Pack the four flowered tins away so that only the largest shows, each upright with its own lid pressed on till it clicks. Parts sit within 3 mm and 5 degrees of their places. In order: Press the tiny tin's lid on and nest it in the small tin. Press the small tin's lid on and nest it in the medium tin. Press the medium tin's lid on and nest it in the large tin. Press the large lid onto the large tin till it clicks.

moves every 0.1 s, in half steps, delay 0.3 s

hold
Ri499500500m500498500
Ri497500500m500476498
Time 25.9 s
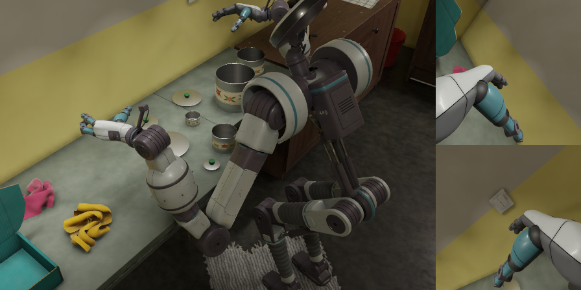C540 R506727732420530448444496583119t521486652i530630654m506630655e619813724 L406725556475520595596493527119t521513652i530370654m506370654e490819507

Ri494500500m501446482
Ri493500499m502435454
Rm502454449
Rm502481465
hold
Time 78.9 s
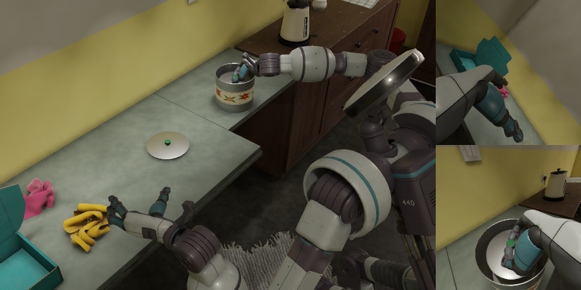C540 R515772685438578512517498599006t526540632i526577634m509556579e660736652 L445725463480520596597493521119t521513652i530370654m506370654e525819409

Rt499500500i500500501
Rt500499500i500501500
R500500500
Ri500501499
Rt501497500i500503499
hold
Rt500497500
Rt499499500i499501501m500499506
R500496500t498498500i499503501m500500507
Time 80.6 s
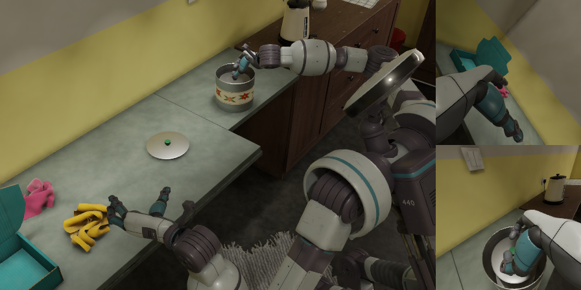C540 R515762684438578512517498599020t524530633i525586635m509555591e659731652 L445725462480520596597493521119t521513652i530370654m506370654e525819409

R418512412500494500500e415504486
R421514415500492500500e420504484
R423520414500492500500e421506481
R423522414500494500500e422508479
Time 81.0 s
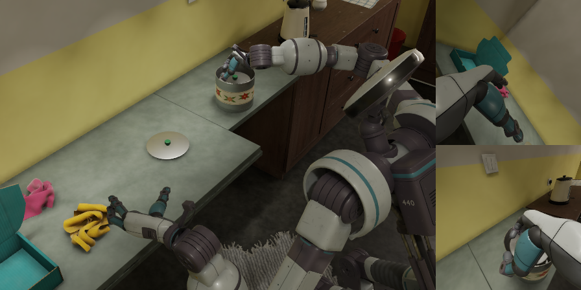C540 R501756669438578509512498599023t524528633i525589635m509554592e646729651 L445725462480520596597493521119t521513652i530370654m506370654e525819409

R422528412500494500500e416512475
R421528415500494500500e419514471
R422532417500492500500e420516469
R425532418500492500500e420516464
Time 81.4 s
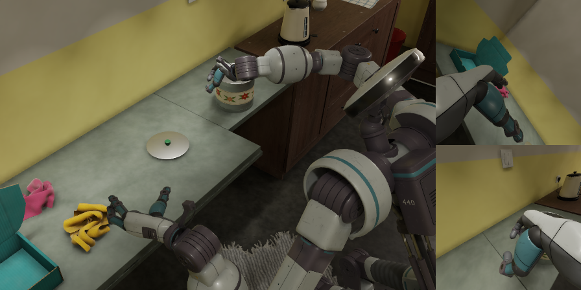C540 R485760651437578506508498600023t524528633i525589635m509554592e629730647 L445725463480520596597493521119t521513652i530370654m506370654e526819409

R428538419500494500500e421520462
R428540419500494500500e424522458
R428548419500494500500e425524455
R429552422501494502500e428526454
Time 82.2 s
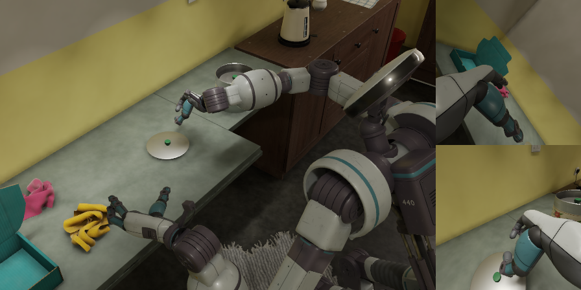C540 R455775618438578501499498600023t524528633i525589635m509554592e597737632 L445725462480520596597493521119t521513652i530370654m506370654e525819409

R491534491501498502500e494520492
hold
hold
hold
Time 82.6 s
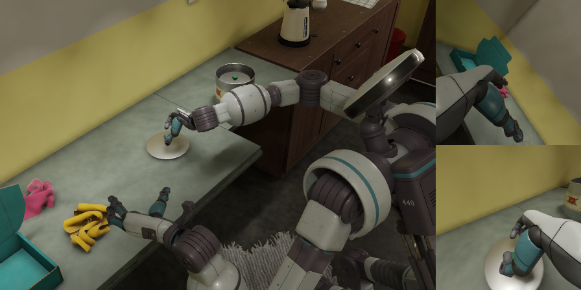C540 R446788607438578499495498600023t524528633i525589635m509554592e588744624 L445725462480520596597493521119t521513652i530370654m506370654e525819409

hold
R501518502t500502500i500499500
R503534501t500501500
R503542501t500505499i500496499m500500498
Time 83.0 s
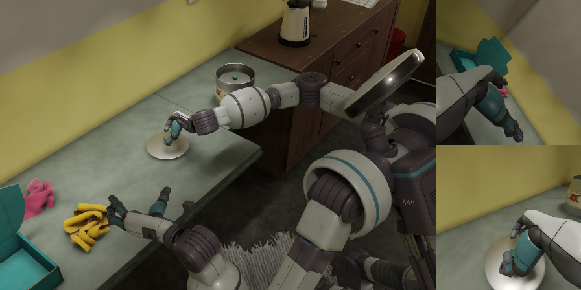C540 R446790607437578498495498600023t524528633i525589635m509554592e588745624 L445725462480520596597493521119t521513652i530370654m506370654e526819409

R501534502t500502500i500498500m500500501e502514499
R500530500t500503500i501496501m500500501e502510499
R500522500t500502500i500498500m499500500e502508499
R500514500t500499500i500499500m500501500
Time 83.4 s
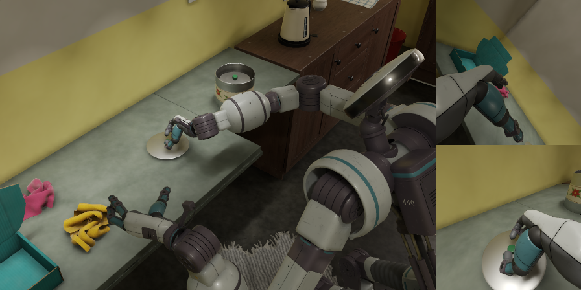C540 R446796607437578498495498600019t524531633i525586634m509554592e588749624 L445725463480520596597493521119t521513652i530370654m506370654e526819409

R500504500t500501500i500499500
Rt500503499i501495499m500500499
Rt500508498i501491497m500499496
Rt501512496i502488495
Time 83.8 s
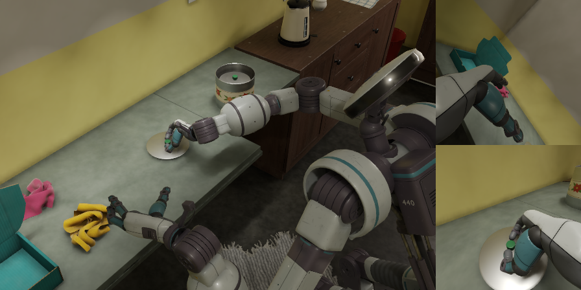C540 R446800607437578498495498600016t524532633i526584635m508554592e588751623 L445725462480520596597493521119t521513652i530370654m506370654e525819409

Rt501512496i502489496m500500496
Rt501511496i502490496m500500496
Ri502489496m500500496
Rt501511496i502488496m500500496
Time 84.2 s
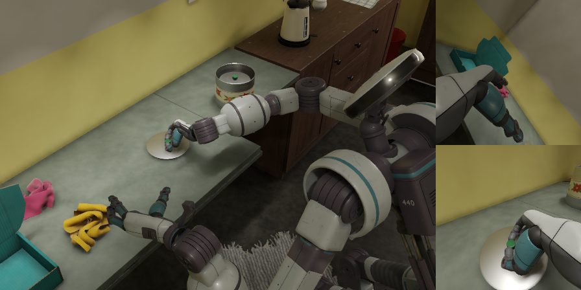C540 R446800607437578498495498600006t525538631i527577633m509554589e588751623 L445725462480520596597493521119t521513652i530370654m506370654e525819409

R500496500t501512496i502487496m500500496
R500484500t501513495i502487495m500500496
R500470500
R500458500m500501497e500476504
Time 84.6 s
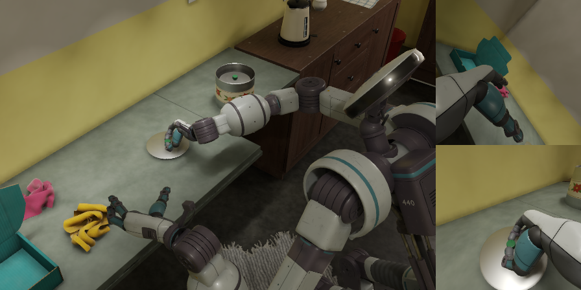C540 R446800607437578498495498600005t524539632i527576634m509554584e588751623 L445725462480520596597493521119t521513652i530370654m506370654e525819409

R502456499e500476504
R502470499e499482503
R500488500
hold
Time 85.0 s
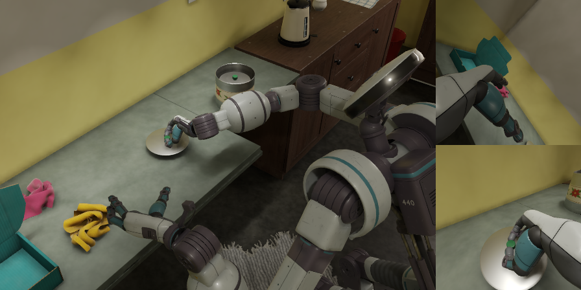C540 R446793607437578498495498600006t524539632i527576634m509555579e588748624 L445725462480520596597493521119t521513652i530370654m506370654e525819409

hold
hold
R508474507
R517448518e517472518
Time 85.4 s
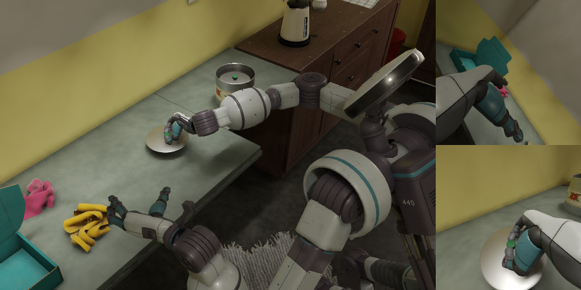C540 R446791607437578498495498600006t524539632i527576634m509555579e588746624 L445725462480520596597493521119t521513652i530370654m506370654e525819409

R535426539500502500500e535458532
R551424554e550460541
R562426568498504501500e564462548
R566434573e568464548
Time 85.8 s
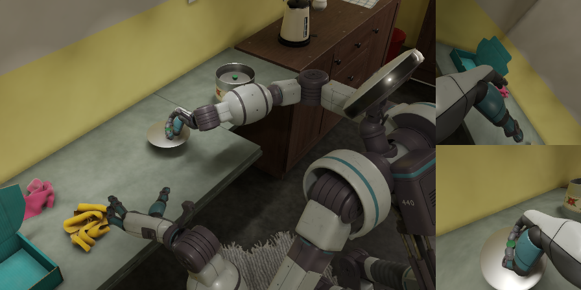C540 R448785609437578498495498600006t524539632i527576634m509555579e590744626 L445725462480520596597493521119t521513652i530370654m506370654e525819409

R568442577499504498500e571468544
R568444577e574472541
R569448578500502500500e577474539
R572452579500502500500e578476537
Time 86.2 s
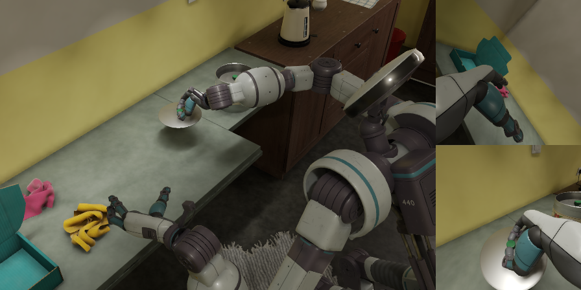C540 R460770623437577500497498600006t524539632i527576634m509555579e602736635 L445725463480520596597493521119t521513652i530370654m506370654e525820409

R574456580500504500500e581480533
R574454580500504500500e581480529
R575460582t503513495i502487493m500501500e582482526
R573464583499504498500e581484522
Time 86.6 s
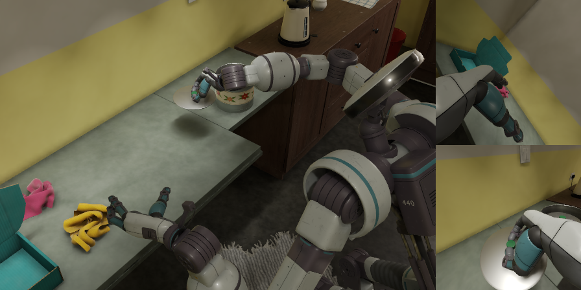C540 R475760639437578501499498600006t524539632i527576634m509555579e617731643 L445725462480520596597493521119t521513652i530370654m506370654e525820409

R576466584e582486520
R575466582500504500500e580488516
R578472583e581490513
R576476584500504500500e582494511
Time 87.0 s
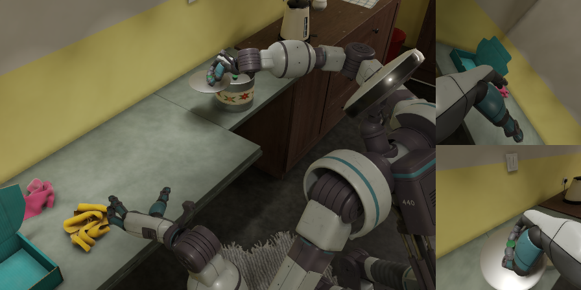C540 R490753656437578502502498600006t524539632i527576634m509556579e634727648 L445725462480520596597493521119t521513652i530370654m506370654e525820409

R578484588e578498508
R575494582e575502505
R559510565502502499500e561506503
R539524542
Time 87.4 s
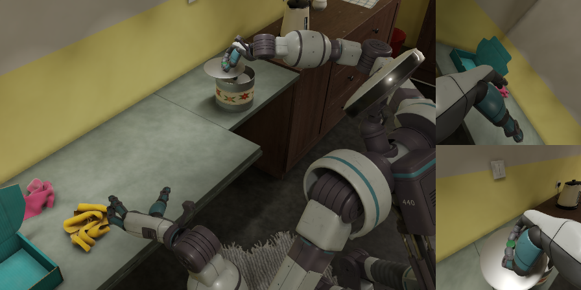C540 R505747673437578504504498600006t524539632i527576634m509556579e650725651 L445725462480520596597493521119t521513652i530370654m506370654e526819409

R518522520500502500500
R505508506
R500500500
hold
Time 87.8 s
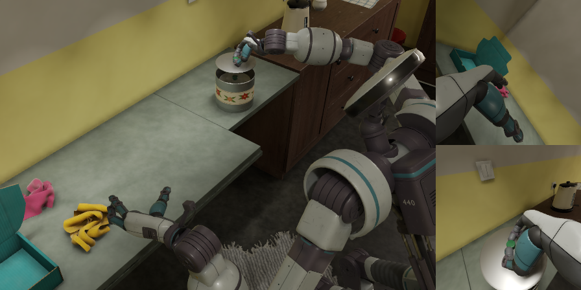C540 R515749684438578505505498600006t524539632i527576634m509556579e663727652 L445725463480520596597493521119t521513652i530370654m506370654e526820409

hold
hold
R497524499
R497546497
R497556497
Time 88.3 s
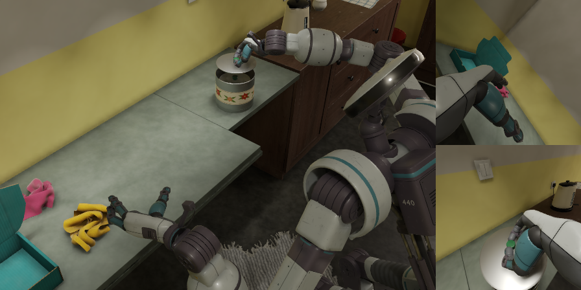C540 R516750685437578505505498600006t524539632i527576634m509556579e663727652 L445725462480520596597493521119t521513652i530370654m506370654e525819409

R498544501e500516500
R500532500e500510500
R500526500e500508500
R499526498
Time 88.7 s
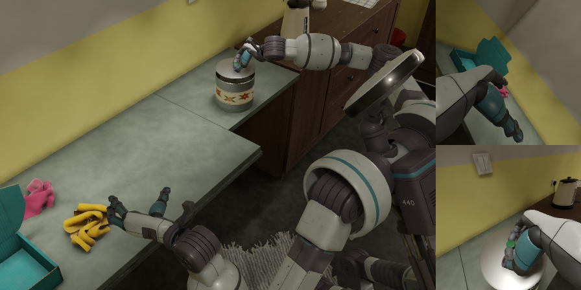C540 R515757685437578505505498600006t524539632i527576634m509556579e663731652 L445725462480520596597493521119t521513652i530370654m506370654e525819409

R498530501
R496538500
R494546501
R494546501t500513496i502488496
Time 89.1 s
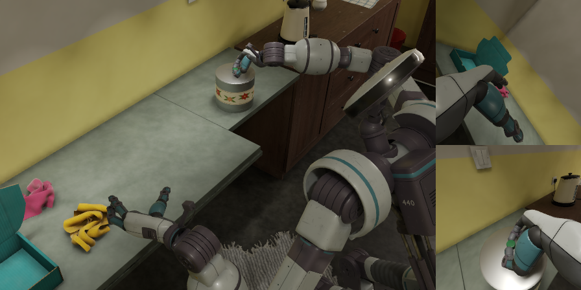C540 R515763685437578505505498600006t525539632i527576634m509556579e664733652 L445725462480520596597493521119t521513652i530370654m506370654e525819409

hold
R496530500
R498516501
R500504500e500492500
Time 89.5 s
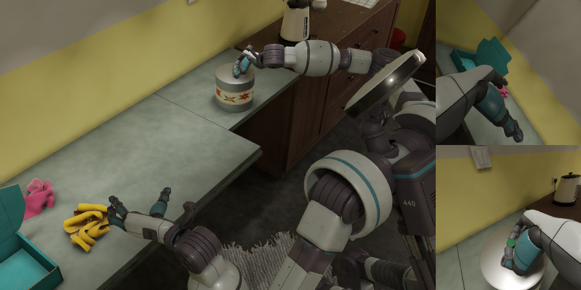C540 R515764685437577505505497600006t526540631i527576632m509556579e663735652 L446725462480520596597493521119t521513652i530370654m506370654e525819409

R502494499e504488500
R500488500
R500484500
R500484500
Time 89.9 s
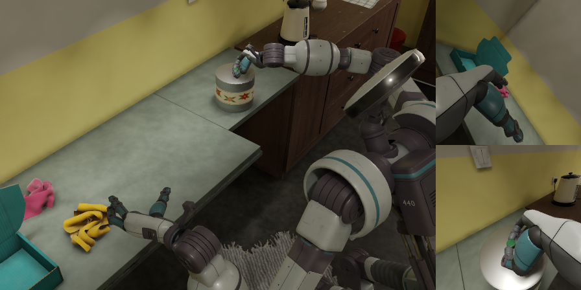C540 R515764685437578505505498600006t525540631i527577633m509556579e663734652 L445725462480520596597493521119t521513652i530370654m506370654e525820409

Rt502515493i503485493
hold
hold
hold
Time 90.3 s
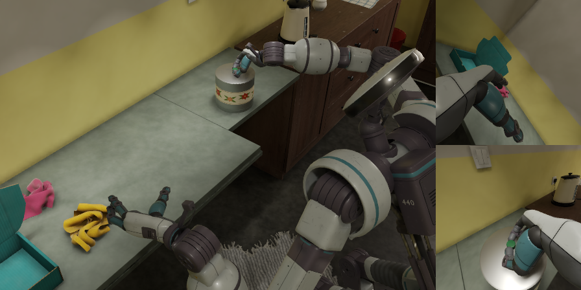C540 R515763685438578504505499600006t523540633i526577635m509556579e663733652 L445725463480520596597493521119t521513652i530370654m506370654e525819409

hold
hold
hold
R504498498t505515493i503484492
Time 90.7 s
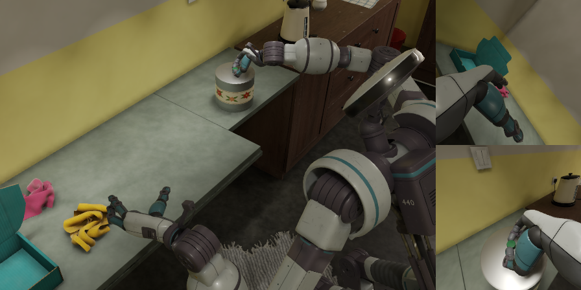C540 R515762685437578505505499600006t522540633i527576635m509556579e663733652 L445725463480520596597493521119t521513652i530370654m506370654e525819409

R504504498t504511495i502488494
Rt501504498i500496498
R501502497t499500500i499500500
Rt499499500i499500500
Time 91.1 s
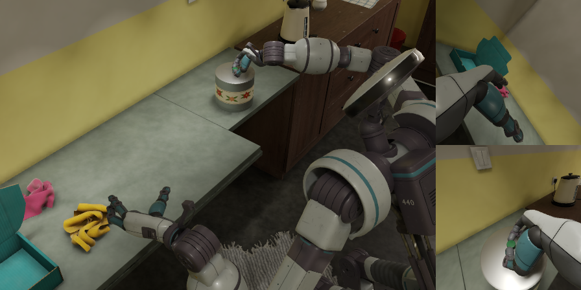C540 R515762685437578505505498600006t523540633i527576636m509556579e663733652 L445725463480520596597493521119t521513652i530370654m506370654e525819409

Ri500500499
Rt500499500i500500499
Rt500497500i500502499
Rt501494500i500505499m500499504
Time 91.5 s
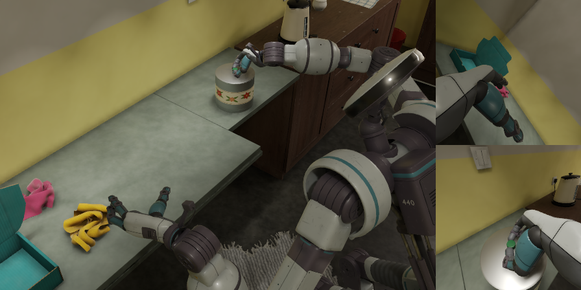C540 R515762685437578505505498600008t522538633i526578637m509556579e663733652 L445725462480520596597493521119t521513652i530370654m506370654e525819409

Rt501496500i499505499m500498508
Rt501498500i499503499m500498509
R500496500t501499500i499501500m500500508
R500480500m500500506
R502460499t501497500i500502500
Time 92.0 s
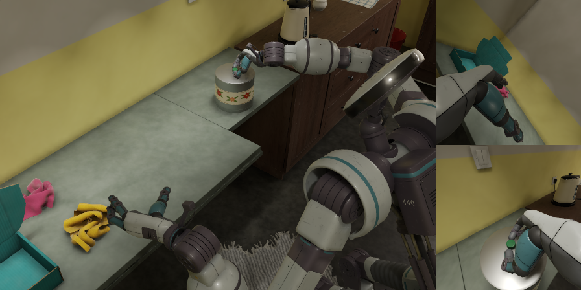C540 R515763685437578505505498600015t523534633i526583635m509555583e663733652 L445725462480520596597493521119t521513652i530370654m506370654e525819409

R512442488t500494500i499505500m500500502e509470500
R525436473t500493501i499506500e520464500
R544434456t500495500e537464499
R557436441t500498500e549470497
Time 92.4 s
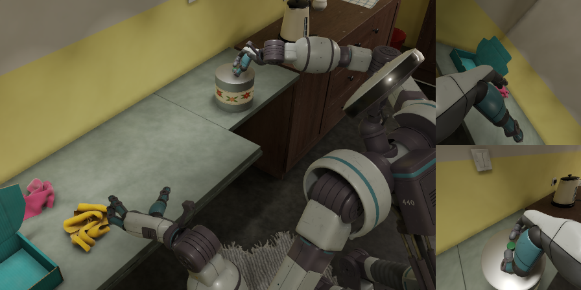C540 R515760685437578505505498600016t524533633i525584635m509554591e663732652 L445725463480520596597493521119t521513652i530370654m506370654e525819409

R564440433e553472495
R565446431e555476495
R565450431e552480494
R563454431e549480493
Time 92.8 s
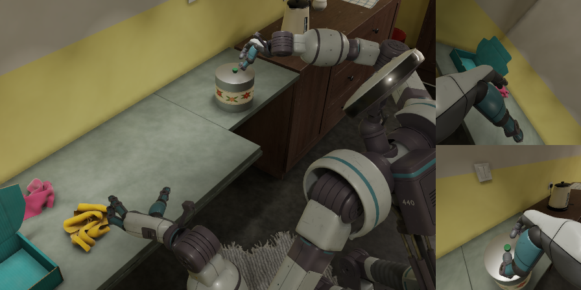C540 R523746677437578505506498600026t524526633i525590635m509554592e670725652 L445725462480520596597493521119t521513652i530370654m506370654e526819409

R551464444e539480493
R537474461
R518488481
hold
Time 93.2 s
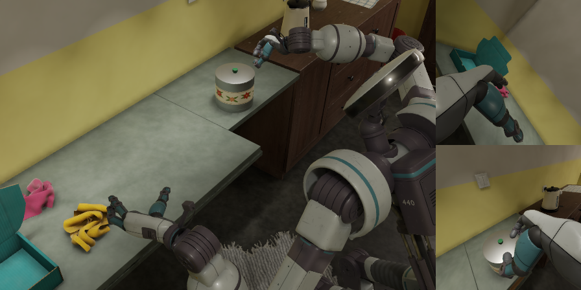C540 R536736663437577505506498600026t524526633i525591635m509554592e681721650 L445725462480520596597493521119t521513652i530370654m506370654e526819409

hold
hold
hold
hold
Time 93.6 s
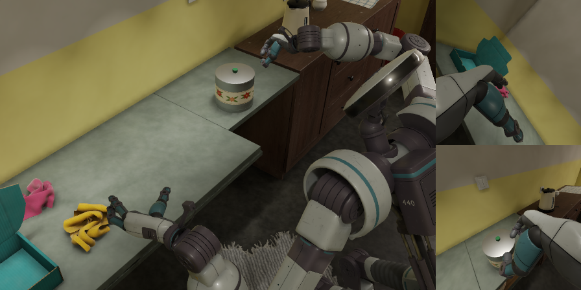C540 R541732658437578505506498600026t524526633i525591635m509554592e684719650 L445725462480520596597493521119t521513652i530370654m506370654e525819409

hold
hold
hold
hold
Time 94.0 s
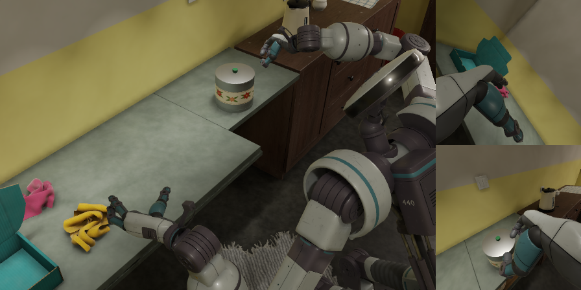C540 R541732658438578505505498600026t524526633i525591635m509554592e684719650 L445725462480520596597493521119t521513652i530370654m506370654e525819409

hold
hold
hold
hold
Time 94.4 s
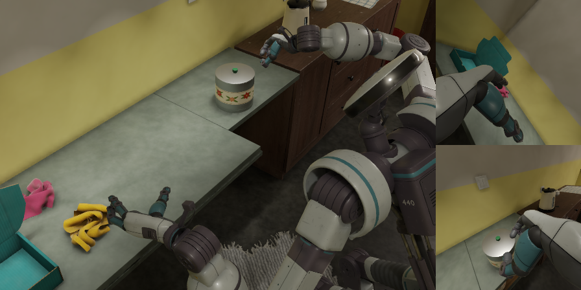C540 R541732658438578505505498600026t524526633i525591635m509554592e684719650 L445725462480520596597493521119t521513652i530370654m506370654e525819409

done
